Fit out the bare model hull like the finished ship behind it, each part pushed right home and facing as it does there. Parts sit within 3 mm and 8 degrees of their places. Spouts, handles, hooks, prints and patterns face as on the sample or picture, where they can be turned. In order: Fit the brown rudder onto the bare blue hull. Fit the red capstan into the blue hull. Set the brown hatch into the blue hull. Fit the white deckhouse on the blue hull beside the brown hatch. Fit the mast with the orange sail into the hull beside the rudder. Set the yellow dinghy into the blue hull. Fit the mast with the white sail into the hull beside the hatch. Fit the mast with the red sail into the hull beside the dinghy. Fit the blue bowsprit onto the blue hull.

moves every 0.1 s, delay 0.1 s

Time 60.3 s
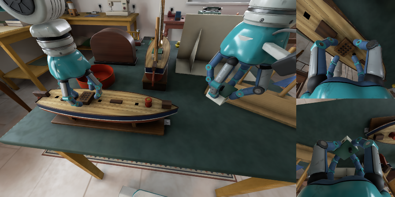C544 R545540296500600500446500584031t500478620i527500621m500522621r474500621e612479268 L457552309500600500512500599054t500533623i533500623m500466623r467500623e387480296 E512544

Ri459499471r541499471 L500476499
Ri459499471r541499471 L500484499
Ri459499471r541499471 L499492499
Ri459499471r541499471
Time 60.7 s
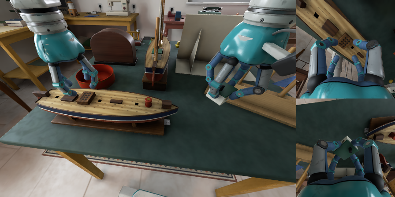C544 R545540296500600500446500584031t500478620i527500621m500522621r474500621e612479268 L457543309500600500513500599054t500533623i533500623m500466623r467500623e386475296 E512544

Ri459498471r541498471 L500498499
Ri459498471r541498471
Ri459498471r541498471 B499500499
Ri459498471r541498471 L500499500 B492500491
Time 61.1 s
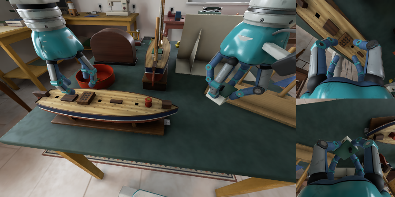C544 R545540296500600500446500584031t500478620i527500621m500522621r474500621e612479268 L457542309500600500513500599054t500533623i533500623m500466623r467500623e386475296 E512544

Ri459498471r541498471 B478500477
R500498496i459498471r541498471 B464501462
Ri459498471r541498471 L500497495 B454500450
R500498498i459498471r541498471 B447499441
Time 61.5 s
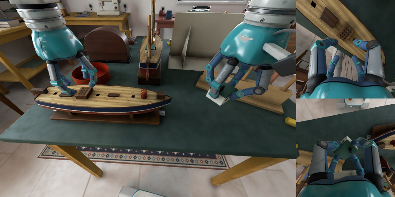C544 R545540295500600500446500584031t500478620i527500621m500522621r474500621e612479268 L457542309500600500513500599054t500533623i533500623m500466623r467500623e386475296 E512544

Ri459498471r541498471 B445499434
R501499499i459498471r541498471 L501499500 B449498432
Ri459498471r541498471 B457496435
Ri459498471r541498471 B468496442
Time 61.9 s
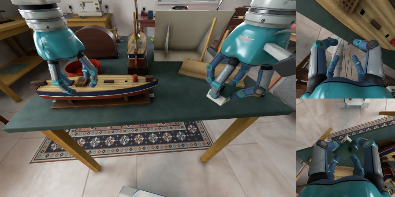C544 R546540295500600501446499584031t500478620i527500621m500522621r474500621e612479272 L457542310500600500513500599054t500533623i533500623m500466623r467500623e386475298 E512544

Ri459498471r541498471 B483495453
R500500502i459498471r541498471 L500500501 B490495472
R500500503i459498471r541498471 L500500502 B484495501
Ri459498471r541498471 B470494522
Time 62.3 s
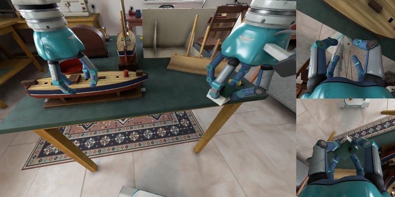C544 R545540295500600500446500584031t500478620i527500621m500522621r474500621e612479267 L457542309499600500513500599054t500533623i533500623m500466623r467500623e387475298 E512544

Ri459498471r541498471 L496496493 B458497526
R499497494i459498471r541498471 L499496493 B450499532
Ri459498471r541498471 B448500543
Ri459498471m500464476r541498471 B451500548
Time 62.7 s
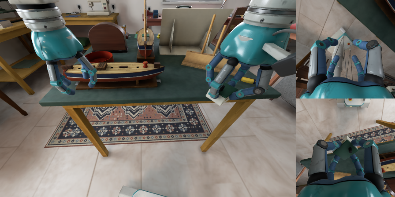C544 R545540296500600501446499584031t500478620i527500621m500522621r474500621e613480270 L456542309500600501513499599054t500533623i533500623m500466623r467500623e388475302 E512544

Ri459498471r541498471 B458501545
Ri459498471r541498471 L501498499 B470503533
Ri459498471m500464475r541498471 B485504523
R500500504i459498471r541498471 B499504517
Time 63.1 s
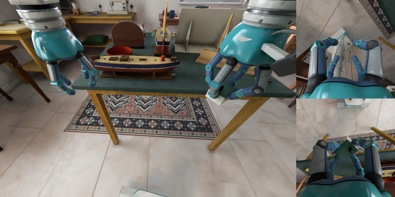C544 R545540296500600501446499584031t500478620i527500621m500522621r474500621e613480270 L456542309500600501513499599054t500533623i533500623m500466623r467500623e387475299 E512544

Ri459498471r541498471 B513504518
Ri459498471r541498471 B525504523
Ri459498471r541498471 B535505527
Ri459498471r541498471 B545505532
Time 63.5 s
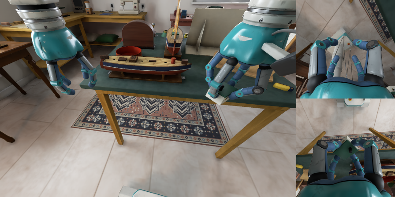C544 R545540296500600501446499584031t500478620i527500621m500522621r474500621e612480266 L456542309500600501513499599054t500533623i533500623m500466623r467500623e387475296 E512544

Ri459498471r541498471 B554506537
Ri459498471r541498471 B560506542
Ri459498471r541498471 B563507544
Ri459498471r541498471 B563508544
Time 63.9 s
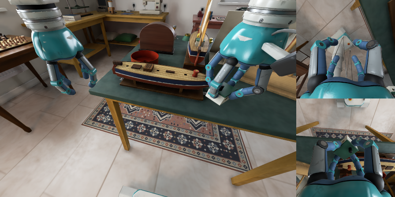C544 R545540296500600500446500584031t500478620i527500621m500522621r474500621e612479262 L456542309500600500512500599054t500533623i533500623m500466623r467500623e387475296 E512544

Ri459498471r541498471 B562509539
Ri459498471r541498471 B559510532
Ri459498471r541498471 B554511527
Ri459498471r541498471 B547512520
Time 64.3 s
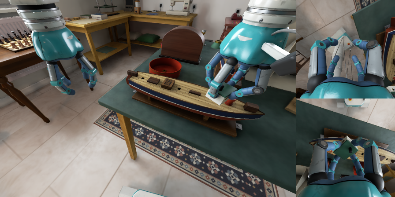C544 R545540296500600500446500584031t500478620i527500621m500522621r474500621e612479263 L456542309500600500512500599054t500533623i533500623m500466623r467500623e387475295 E512544

Ri459498471r541498471 B538513511
R500498497i459498471r541498471 L500498498 B527514501
Ri459498471r541498471 B517515490
Ri459498471r541498471
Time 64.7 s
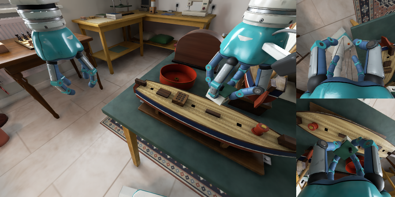C544 R545540295500600500446500584031t500478620i527500621m500522621r474500621e612479267 L456542309500600500512500599054t500533623i533500623m500466623r467500623e386475295 E512544

Ri459498471r541498471
Ri459498471r541498471
Ri459498471r541498471
Ri459498471r541498471
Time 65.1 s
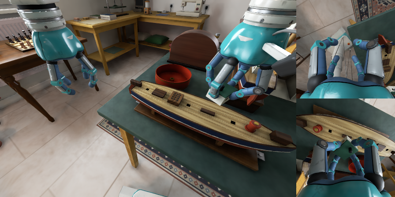C544 R545540296500600500446500584031t500478620i527500621m500522621r474500621e612479268 L457542309500600500512500599054t500533623i533500623m500466623r467500623e386475296 E512544

Ri459498471r541498471
Ri459498471r541498471
Ri459498471r541498471
Ri459498471r541498471
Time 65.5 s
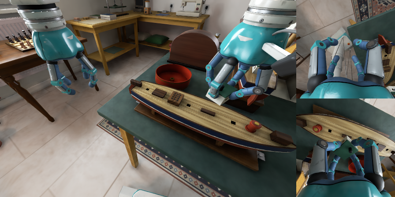C544 R545540296500600500446500584031t500478620i527500621m500522621r474500621e612479268 L457542309500600500512500599054t500533623i533500623m500466623r467500623e386475296 E512544

Ri459498471r541498471
R500497499500499500500i459498471r541498471 B500500499
R500495499500496500500t500526483i459498471r541498471
R499492498501492500500i459498471r541498471
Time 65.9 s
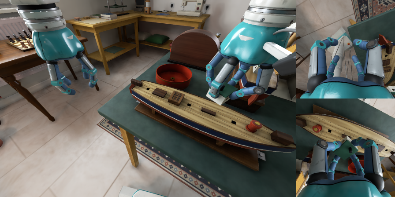C544 R545540295500600500445500584031t500478620i527500621m500522621r474500621e612479268 L457542309500600500513500599054t500533623i533500623m500466623r467500623e386475296 E512544

R499490501500488500500i459498471r541498471
R497489503500485500500i459498471r541498471 L501500502
R494489502500483500500i459498471r541498471
R492491502500483500500i459498471r541498471 L500498498
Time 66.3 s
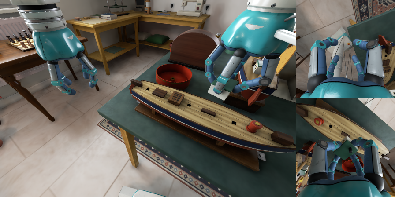C544 R544536296500600500429499571031t500478620i527500621m500522621r474500621e612477269 L457542309500600500512500599054t500533623i533500623m500466623r467500623e386475296 E512544

R491494504500483500500i459498471m499464475r541498471
R491497504500482500500i459498471m499464475r541498471
R492498504500482499500i459498471m499464475r541498471
R492498503501482500500i459498471m499464475r541498471
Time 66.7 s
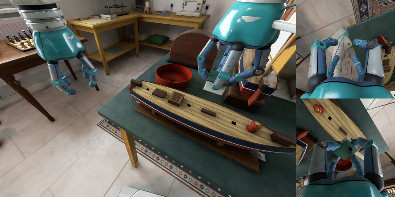C544 R541534298500600500413500549031t500478620i527500621m500522621r474500621e608475271 L457542309500600500512500599054t500533623i533500623m500466623r467500623e386475296 E512544

R491499503501482500500i459498471m499464475r541498471
R491500505500482500500i459498471m499464475r541498471 L499499499
R490500505500482500500i459498471m499464475r541498471
R490501505501483500500i459498471m499464475r541498471
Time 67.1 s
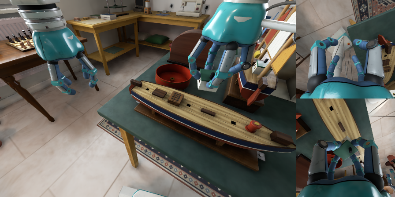C544 R537534301499600500403499523031t500478620i527500621m500522621r474500621e605475274 L457542309500600500512500599054t500533623i533500623m500466623r467500623e386475296 E512544

R489501505501483500500i459498471m499464475r541498471
R489502506500482500500i459498471m499464475r541498471 L500498499
R488503506500482500500i459498471m499464475r541498471
R487503506501482500500i459498471m499464475r541498471
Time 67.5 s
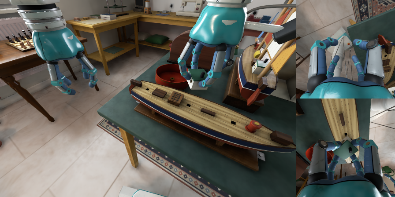C544 R532536303499600500400499496031t500478620i527500621m500522621r474500621e600475276 L457542309500600500512500599054t500533623i533500623m500466623r467500623e386475296 E512544

R487503506501482500500i459498471m499464475r541498471
R488503506500483500500i459498471m499464475r541498471
R487503506500483500500i459498471m499464475r541498471
R487503506501482500500i459498471m499464475r541498471
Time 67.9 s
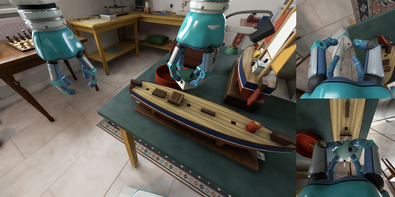C544 R526538306499600500405499469031t500478620i527500621m500522621r474500621e594476278 L457542309500600500512500599054t500533623i533500623m500466623r467500623e386475296 E512544

R488503506501482499500i459498471m499464475r541498471
R488503506500482499500i459498471m499464475r541498471
R487503506500483500500i459498471m499464475r541498471
R488504506501483500500i459498471m499464475r541498471
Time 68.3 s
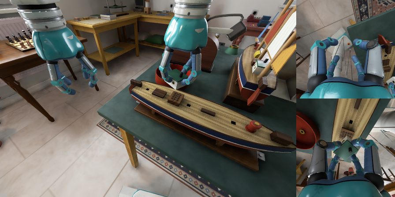C544 R521540310500600500417500444031t500478620i527500621m500522621r474500621e587477280 L457542309500600500512500599054t500533623i533500623m500466623r467500623e386475296 E512544

R489504506501482500500i459498471m499464475r541498471
R490504505500482500500i459498471m499464475r541498471
R491504504500482500500i459498471m499464475r541498471e489499502
R491506504501484500500i459498471m499464475r541498471
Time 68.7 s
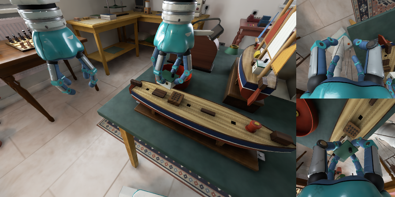C544 R516542312499600500435500424031t500478620i527500621m500522621r474500621e582478281 L457542309500600500513500599054t500533623i533500623m500466623r467500623e386475296 E512544

R491509505501489500500i459498471m499464475r541498471
R491512504500493500500i459498471m499464475r541498471
R494512502i459498471m499464475r541498471
R498510500i459498471m499464475r541498471
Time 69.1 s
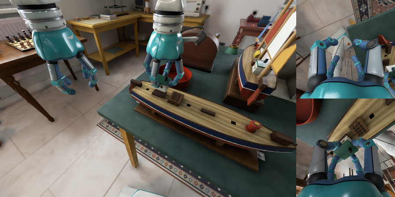C544 R512547314499600501448500415031t500478620i527500621m500522621r474500621e576479281 L457542309500600500513500599054t500533623i533500623m500466623r467500623e386475296 E512544

Ri459498471m499464475r541498471
R500500499i459498471m499464475r541498471
Ri459498471m499464475r541498471
Ri459498471m499464475r541498471
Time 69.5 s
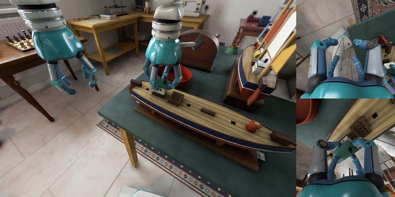C544 R512549315499600501448500415031t500478620i527500621m500522621r474500621e575481281 L457542309500600500513500599054t500533623i533500623m500466623r467500623e386475296 E512544

R500499499i459498471m499464475r541498471
R500502500499500500500i459498471m499464475r541498471
R500504500i459498471m499464475r541498471
R500504500499500500500i459498471m499464475r541498471
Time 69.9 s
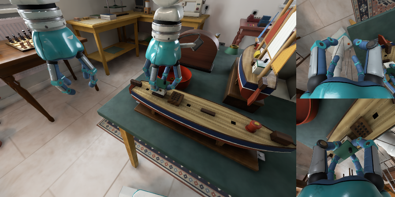C544 R512550315499600500448500415031t500478620i527500621m500522621r474500621e575481281 L457542309500600500512500599054t500533623i533500623m500466623r467500623e386475296 E512544

R500504500i459498471m499464475r541498471
R500504500i459498471m499464475r541498471
R500504500i459498471m499464475r541498471
R500504499i459497471m499464475r541497471
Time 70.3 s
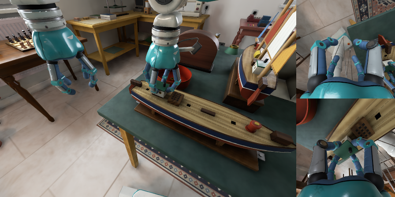C544 R512553315499600499448499415031t500478620i527500621m500522621r474500621e574483281 L457542309500600500512500599054t500533623i533500623m500466623r467500623e386475296 E512544

R500504499i459497471m499464475r541497471
R500505499i459497471m499464475r541497471
R500506499i459497471m499464475r541497471
R500507499i459497471m499464475r541497471
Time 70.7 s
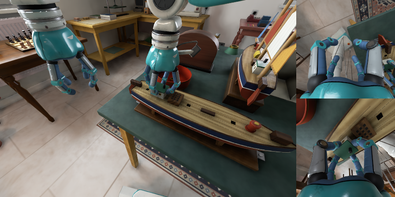C544 R512554315499600499448499415031t500478620i527500621m500522621r474500621e574484281 L457542309500600500512500599054t500533623i533500623m500466623r467500623e386475296 E512544

R500508499i459497471m499464475r541497471
R500510499i459497471m499464475r541497471
R500512499t500525484i459500472m500463471
R500514499
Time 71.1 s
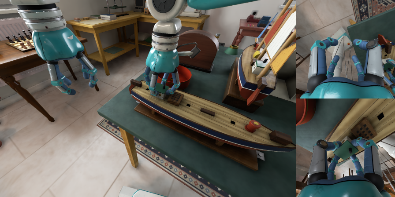C544 R512555316499600500448499415030t500478620i527500621m500522621r474500621e574484281 L457542309500600501512500599054t500533623i533500623m500466623r467500623e386475297 E512544

R500515499
hold
R500500500
hold
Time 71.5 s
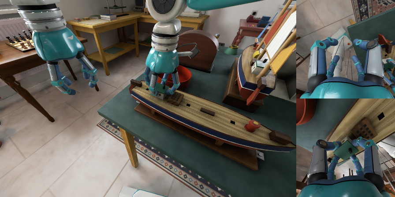C544 R512555316499600500448500415030t500478620i527500621m500522620r474500621e573485281 L457542309500600501512500599054t500533623i533500623m500466623r467500623e386475297 E512544

hold
hold
hold
hold
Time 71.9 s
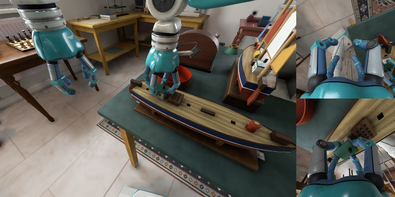C544 R512555315499600499448499415031t500478620i527500621m500522620r474500621e574484281 L457542309500600500513500599054t500533623i533500623m500466623r467500623e386475296 E512544

R500500499
R500499499t500520489i467500481m500470481r533500481
Rt500507497i487500496m500488495r513500496
Rt500499500i500500501m500501500r500500501
Rt500498500i501500500m500502500r499500500
Rt500498500i502500500m500502500r498500500
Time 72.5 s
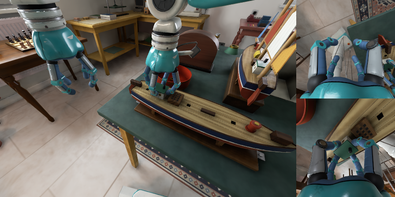C544 R512555315499600499448499415035t500476621i528500622m500524621r472500622e574484281 L457542309500600500512500599054t500533623i533500623m500466623r467500623e386475296 E512544

Rt500497500i503500500m500503500r498500500
Rr498500500
Ri501500500
Rt500499500m500503500
Rt500497501i501500500m500505501r498500500
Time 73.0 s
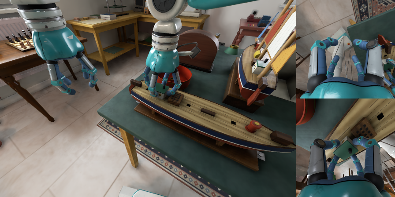C544 R512555315499600499448499415041t500472621i531500622m500527621r469500622e574484280 L457542309500600500512500599054t500533623i533500623m500466623r467500623e386475296 E512544

Rt500495502i502500501m500506502r498500501
Rt500495502r498500501
Ri502500501m500503501r498500501
Rt500498501
hold
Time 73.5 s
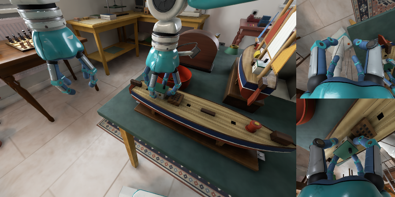C544 R512555315499600499448499415052t500467623i533500623m500533623r467500623e574484280 L457542309500600500512500599054t500533623i533500623m500466623r467500623e386475296 E512544

Ri502500501m500501500 E498499
E482495
E453486
E420476
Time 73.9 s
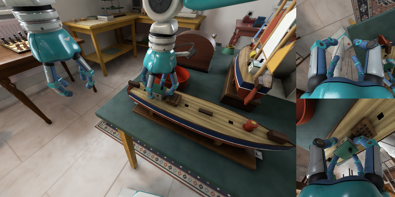C543 R509555315499600499451499413054t500466623i533500623m500534623r466500623e572485283 L453543307500600500508500600054t500533623i533500623m500466623r467500623e384475291 E510543

Ri502500500 E395468
E385466
E394468
Ri503500500 E420476
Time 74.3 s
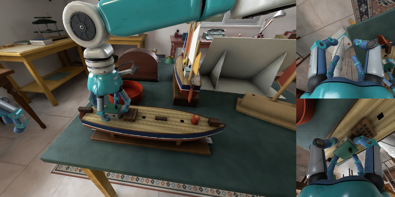C536 R470558308500600499493499400054t500466623i533500623m500534623r466500623e541488306 L424546277500600500465500594054t500533623i533500623m500466623r467500623e368478233 E484536

hold
hold
Ri503500501
hold
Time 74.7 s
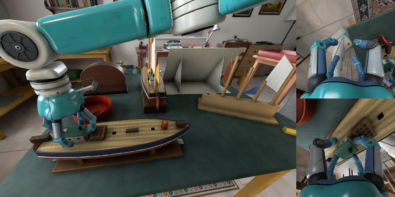C532 R454560299500600499514499401054t500466623i533500623m500534623r466500623e523489312 L415547259500600500446500584054t500533623i533500623m500466623r467500623e369480204 E472532

hold
hold
hold
R500491500i504500501
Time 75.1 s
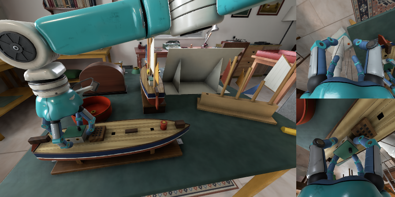C532 R454560299500600499515499401054t500466623i533500623m500534623r466500623e523489312 L415547259500600500446500584054t500533623i533500623m500466623r467500623e369480204 E472532

R501483500t500504500i498500501m500496500r504500500
R504476500500501500500t500512500i488500500m500488500r512500500
R510475500500504500500t500512500i487500499m500488500r512500500
R522479500499510500500i489500499
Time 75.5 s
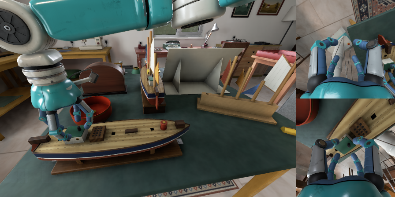C532 R454554299500600499514499401046t500471623i532500624m500530623r470500623e524486313 L415547259500600500446500584054t500533623i533500623m500466623r467500623e369480204 E472532

R533486501499515500500t500509497i485500495m500486495r514500495
R539490502500517500500t500503500i497500500m500497500r503500500
R540490502500518500500t500507497i490500496m500490496r510500496
R539490501499518499500t500516492i479500488m500479488r521500488e534494514
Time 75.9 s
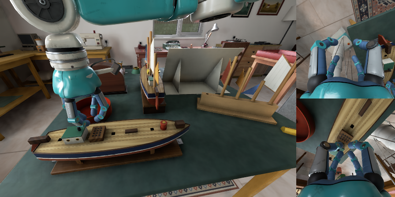C532 R469546300499600499490499400022t500482622i518500622m500517622r483500622e536483321 L415547259500600500446500584054t500533623i533500623m500466623r467500623e369480203 E472532

R539490501499518499500t500498501i502500501m500503501r497500501e534492512
R539490501499518499500m500509505r491500505
R540489501499518500500
R540490501500518500500i506500503
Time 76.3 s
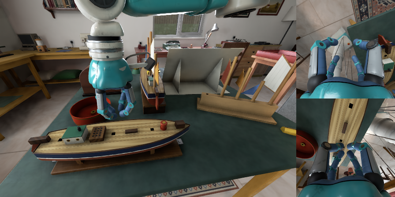C532 R484543300499600498467498406016t500485621i514500620m500514621r486500621e552481327 L415547259500600500446500584054t500533623i533500623m500466623r467500623e369480204 E472532

R539490502500518499500
R538490502499517499500
R539489503499517499500
R538489505500518499500
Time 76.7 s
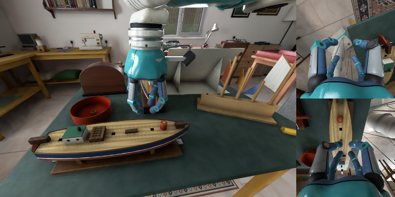C532 R504538301499600497440497420025t500481623i520500623m500519623r481500623e570478328 L415547259500600500446500584054t500533623i533500623m500466623r467500623e369480204 E472532

R538490505500518499500
R537490506499518500500
R537490508499518500500
R537490509500518499500
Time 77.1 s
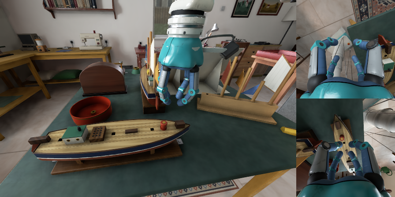C532 R521534304499600497420497440025t500481623i520500623m500519623r481500623e588474326 L415547259500600500446500584054t500533623i533500623m500466623r467500623e369480204 E472532

R536490510500517499500
R534489511499517499500
R535489512499518499500
R535490513500518500500
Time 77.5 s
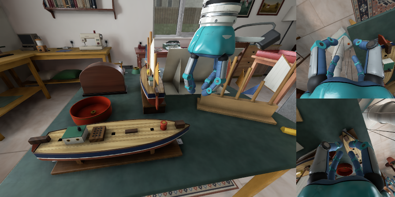C532 R536530309499600496407498464025t500481623i520500623m500519623r481500623e606467319 L415547259500600500446500584054t500533623i533500623m500466623r467500623e369480204 E472532

R534490515500518500500
R533489516499517499500
R533489518499518499500
R532490519500518499500
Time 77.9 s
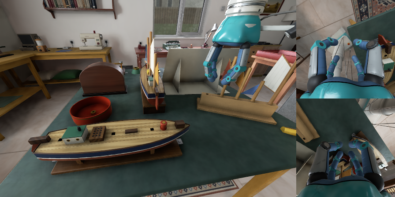C532 R551526316499600496400498491025t500481623i520500623m500519623r481500623e621459307 L415547259500600500446500584054t500533623i533500623m500466623r467500623e369480204 E472532

R532490519500518499500
R532490520499517500500
R531490522499517500500
R531490523500518499500
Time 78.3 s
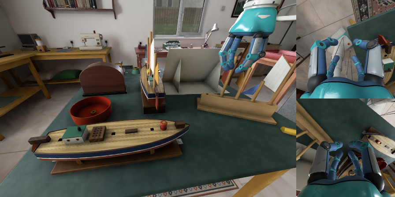C532 R565522325498600496402499519025t500481623i520500623m500519623r481500623e629452297 L415547259500600500446500584054t500533623i533500623m500466623r467500623e369480204 E472532

R530489524500518499500
R530489524500518499500
R530490525499518499500
R530490525499518499500
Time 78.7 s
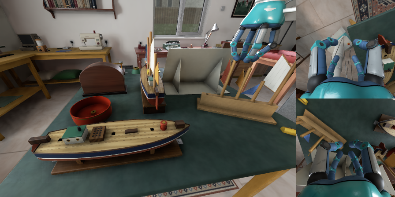C532 R579518336498600496411501545025t500481623i520500623m500519623r481500623e632449291 L415547259500600500446500584054t500533623i533500623m500466623r467500623e369480204 E472532

R530490525500518499500
R530489524500517499500
R529490523500518499500
R527492522500518499500
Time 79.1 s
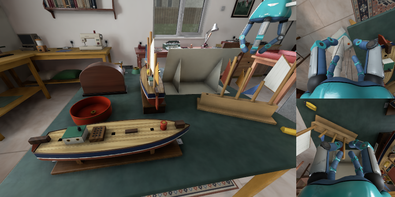C532 R592514347498600495426502568025t500481623i520500623m500519623r481500623e632448290 L415547259500600500446500584054t500533623i533500623m500466623r467500623e369480204 E472532

R524494520500517499500
R523498519499517499500
R522504518499516499500
R514517511500513499500
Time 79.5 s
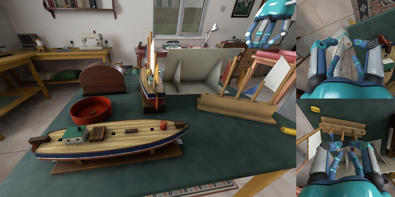C532 R603513356498600494447504585025t500481623i520500623m500519623r481500623e631450292 L415547259500600500446500584054t500533623i533500623m500466623r467500623e369480204 E472532

R504526502500510500500
R500523499
R500515498
R500507499
